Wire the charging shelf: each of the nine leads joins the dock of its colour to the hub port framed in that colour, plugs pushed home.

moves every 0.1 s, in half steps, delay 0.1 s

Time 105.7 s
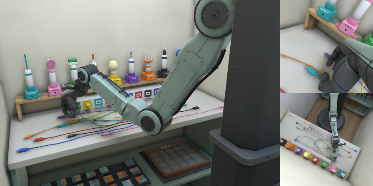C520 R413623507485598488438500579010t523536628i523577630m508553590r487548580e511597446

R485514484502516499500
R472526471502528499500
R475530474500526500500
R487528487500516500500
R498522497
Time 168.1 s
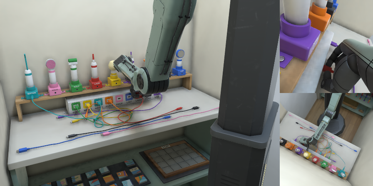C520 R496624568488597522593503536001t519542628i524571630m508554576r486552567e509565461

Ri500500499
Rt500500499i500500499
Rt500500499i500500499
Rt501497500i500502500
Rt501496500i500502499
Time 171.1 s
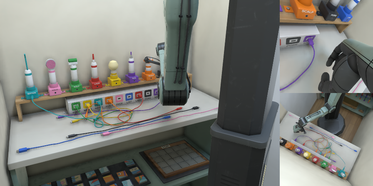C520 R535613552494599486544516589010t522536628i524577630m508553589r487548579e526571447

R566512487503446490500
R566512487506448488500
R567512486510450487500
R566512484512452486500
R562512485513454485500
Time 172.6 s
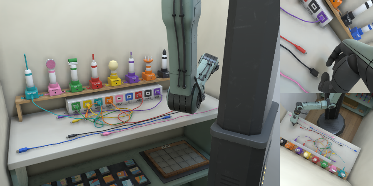C520 R570619546525596511461500592010t522536628i524577630m508553589r487548579e534573437

R493548498
R497540500500498500500
R497532500
R500522500
R500514500
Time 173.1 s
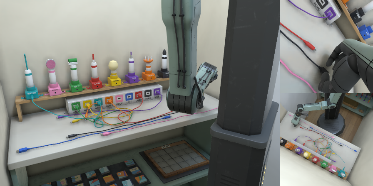C520 R569630545525596511458500591010t522536628i524577630m508553589r487548579e533573437

R500510500
R500510500
R500510500
hold
hold
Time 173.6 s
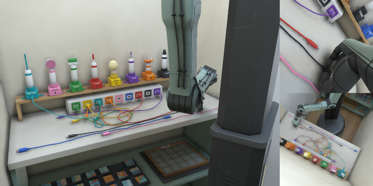C520 R569633546525596512458499591010t522536628i524576629m508553589r487548579e533573437

Rt500503500i500498501
Rt500505500i500497501
hold
Ri500497501
Ri500497501
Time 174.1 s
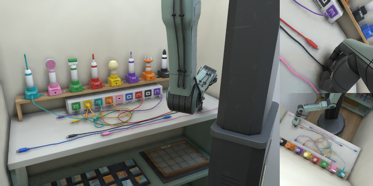C520 R569633546525596512458499591005t522540628i524574629m508553589r487548579e533573437

Rt500501499i500497500
Rt501511494i502489495m500500497r500500497
Rt503520488i504481489m500500496r500500496
R499502496t503521488i504480488
R499494496t503523488i504478488m500500496r500500497
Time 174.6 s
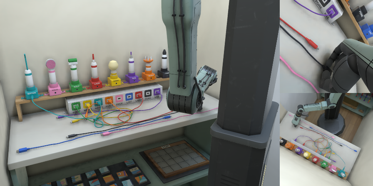C520 R569633546525596512458499591003t522541627i524572629m508553586r487548576e533573437

R500484497i504478488m500500496r500500497
R500476500t503520490i503481490m500500496r500500497
R502470499t502515492i501484491m500500496r500501497
R500460497t502512494i502488494m500500496r500501497
R502452496t502510495i502490495r500501497
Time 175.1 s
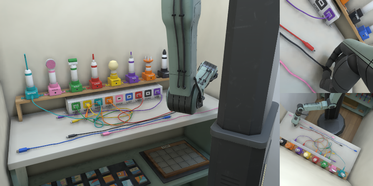C520 R569627545525596512458500591002t522541628i524572630m508553580r487549572e533573436

R504452495m500500497r500501497
R504466495m500501497
R500486497r500501498
Rr500502499
hold
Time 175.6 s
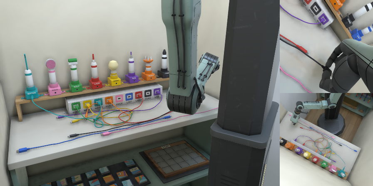C520 R570618544525596512458500591003t522541628i524572630m508554575r487551568e533573436

Ri502490494
hold
R495496504500496500500
R488492507497488500500
R476488511497478500500
R465482514497468500500
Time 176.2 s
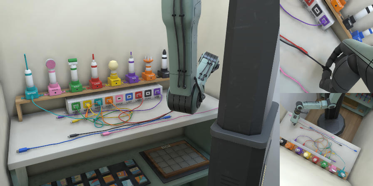C520 R568618545525596512454501589003t522541628i524572630m508554575r487552567e534573438

R459480516497460500500
R455476520497454500500t501511495i502488494
R451478518497450500500t502514493i503486492
R451480518498450501500t502516492i503484491
R449484516500450500500t503519490i504482489
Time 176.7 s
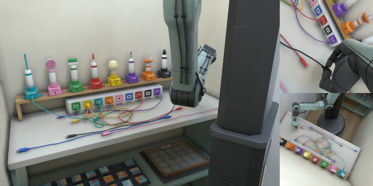C520 R557612550520596519424503565003t522541628i524572630m508554575r487552567e537571446

R448490515500450500500t503521488i504480487
R447492516500450500500t503523487i505478486
R445494517498450501500
R445498517498452501500t503525486i504476485
R445502517500452503500t504525486
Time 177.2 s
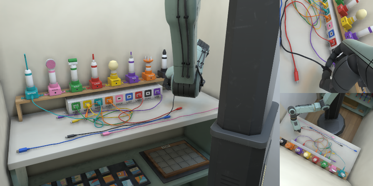C520 R541609555510596526402504521003t522541628i524572630m508554575r487552567e539567458

R443506518498450504500
R439514519498450504500
R436528519499454506500
R436546519501460504500
R444550523500470503500
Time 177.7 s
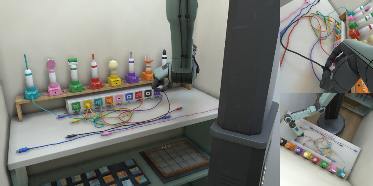C520 R526612559496596526402502479002t522541629i525572631m508554575r487552567e537559474

R455542527501482502500
R466528528503490500500
R479512526
R490500520500500500500
R497498510
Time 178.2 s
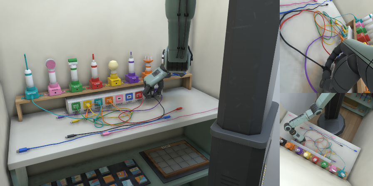C520 R512623567489596525409500458002t522541629i525572631m508554575r487552567e534551486

Rt504521489i503479487r500500499
Rt504517491i503483489m500501498r500501498
Rt503513494i501486492
Rt502511495i501488493m500501499
Rm500500501r500500501
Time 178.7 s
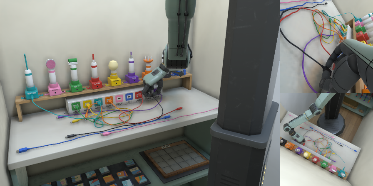C520 R512623568489596525409500459003t523541629i524571630m508555574r487553566e534550488

hold
R498500501500498500500
R496500508499496498500
R495498514498496497500
R494498515498494497500
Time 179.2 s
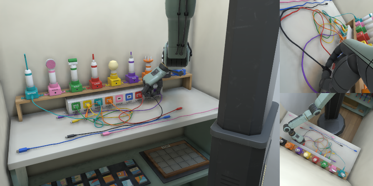C520 R512623569489596524410501457003t523541629i524571630m508555574r487553567e534548489

R494500512
R496498508
R495498504
R494498502502500499500
R497500502
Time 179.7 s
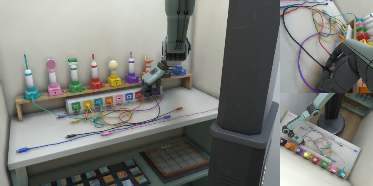C520 R510623572490597523411501455003t523541629i524571630m508555574r487553567e533543494

R502500506
hold
R499500506t502514493i503486492m500499501r500499500
R496500505t502513494i503487493
Rt501515493i503485491m500500501
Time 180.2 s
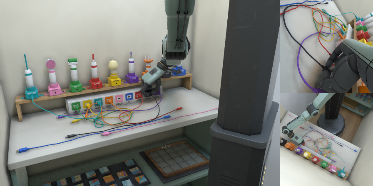C520 R510623573490597524411502455003t523541629i524571630m508554575r487553567e533542495

R498500504t501518491i503483490
Rt501520489i503481488
Rt502523487i505479486
Rt502525485i505477484
hold
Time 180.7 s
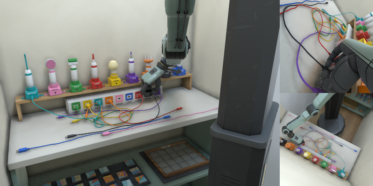C520 R510622573490597524411502455003t524541629i525571630m508554576r487552567e533542496

Rt502525486
hold
hold
R501502504
R499504506502500496500
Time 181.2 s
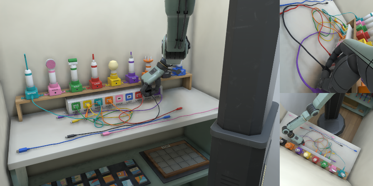C520 R510623573490597524411502455003t524541629i524571630m508554576r487552567e533542496

R496502505504500489500
R495502504504500489500
R498502504502500496500
R500502507496500505500
R503502508494500512500
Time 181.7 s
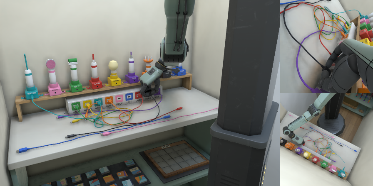C520 R510623573495596526411507454003t525541629i524571630m508554576r487552567e531545493

R504502509494500515500
R504502509494500515500
R503498508
R499498506500502500500
R498500504502502493500
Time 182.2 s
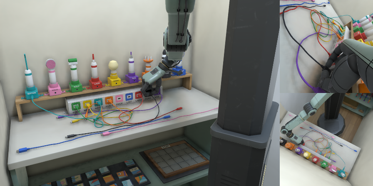C520 R510623574485597521411496454003t525541629i524572630m508554576r487552567e535535501

R498500504504500489500
R498500504t500524486i505476484
R498500504
hold
hold
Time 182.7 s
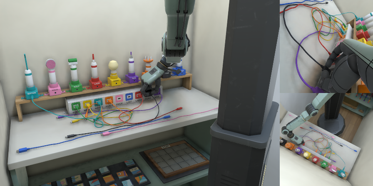C520 R510623574490597523411502454003t524541629i525572630m508554576r487552567e533540498

hold
hold
hold
hold
hold
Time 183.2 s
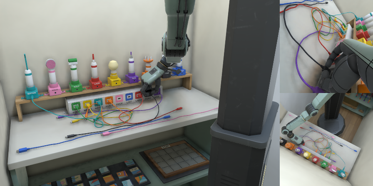C520 R510623574490597523411502454003t524541629i525572630m508554576r487552567e533540498

hold
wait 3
R496500505500500503500
R496500508498500507500
R496500511501496504500
R495500514504494499500
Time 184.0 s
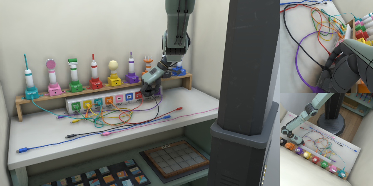C520 R510623574487597523411499454003t524541629i525572630m508554576r487552567e534537500

R493500513505496496500
R489498516
R491500517
R492500519503502500500t501525484i504477485
hold
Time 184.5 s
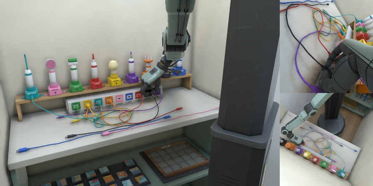C520 R509623575487596524413501451003t525541629i525572630m508554575r487552567e533535501

hold
hold
R496500511500502497500t500519489i503481489
R500500503t500507497i501493497
R500500500t500499500i499500500
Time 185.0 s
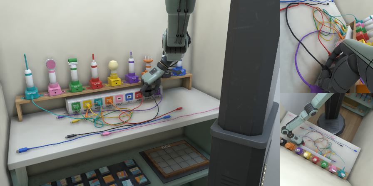C520 R509623575487596526413501451002t525541629i525572630m508554575r487552567e533538499

R498500501i499501500
Rt500499500i500501500
Rt500499500i500501500
Rt499497500i499503500
Rt500495500i499504500m500500499
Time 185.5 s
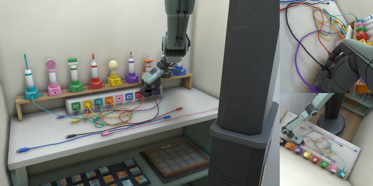C520 R509622575488596526412502452005t526540629i525573631m508554576r487552567e533540498

Rt500496500
Rt500498500
Rm500499500
hold
R502496496t500501500
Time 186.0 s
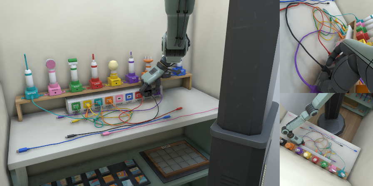C520 R509622575488596526412502452011t525535629i524577631m508554575r487552567e533540498

R504492492
R504494492m500500502r500499502
R502496493t498500500m500499507r500498506
Rr500499507
R500502497t498500500m500500507r500499507
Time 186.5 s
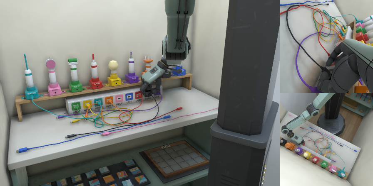C520 R510621574488596526412502452010t525536629i524577631m508553578r487551569e533543495

Rm500500507r500499506
R500500500m500500507r500498505
R500496500
R502484496
R499470488499500498500r500500501
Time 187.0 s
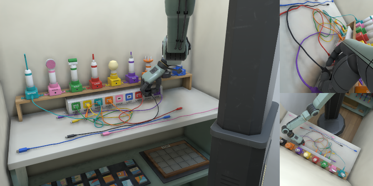C520 R510621573488596526412502452010t523536629i524577631m508552589r487548579e533543495

R482464473492502493500
R458466459486506488500
R436476446483510481500
R420488438481514475500
R416498436482518473500
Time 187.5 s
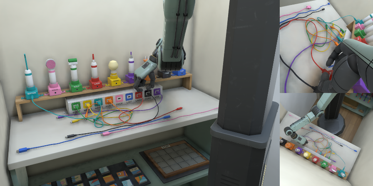C520 R503613564498598518410506456010t523536629i524577631m508552589r487548580e527551486

R416500436485520474500
R416502436486524475500
R419502436490526477500
R419504434495528476500
R417504435499530478500
